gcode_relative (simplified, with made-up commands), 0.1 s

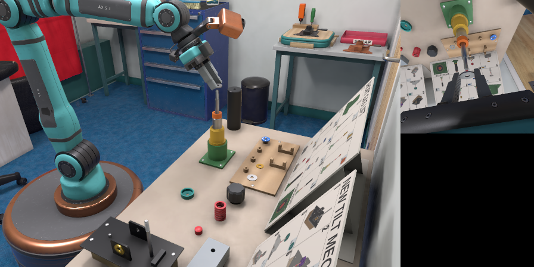R 647 -84 266, 56 -13 -82, 23 97 0, 28. Camera 781 -970 606, -18 85 -50, 98 19 -3

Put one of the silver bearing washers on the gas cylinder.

G91 G1 X0.0 Y0.3 Z-1.5 A0.0 B0.0 C0.0 S0.8
